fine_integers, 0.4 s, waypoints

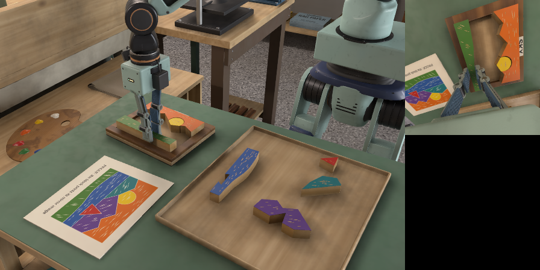R 572 -294 52, 0 1 -100, -100 0 0, 17. Base. Camera 1167 304 601, -66 -50 -56, -60 80 0
57234,-29405,5192,-22134,22213,91,1731,0,0,0

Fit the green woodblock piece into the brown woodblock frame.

57375,-29409,4587,-22135,22219,70,17,6,-23,-5
